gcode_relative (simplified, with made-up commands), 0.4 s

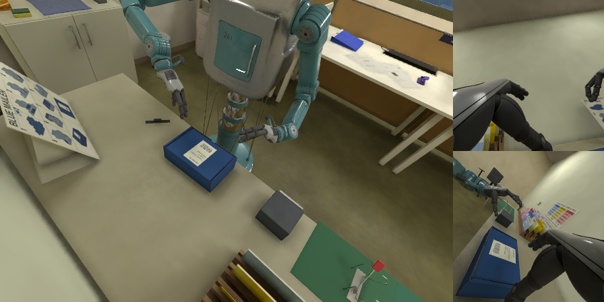R 453 -16 199, 14 27 -95, 43 85 31, 96, tips 15 -12 123, 21 104 125, 4 107 125. L 412 244 196, 74 -60 -30, -49 -19 -85, 96, tips 15 12 123, 21 -106 124, 4 -106 126. Base. Camera 901 421 728, -58 -27 -77, -57 81 15

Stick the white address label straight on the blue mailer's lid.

M2
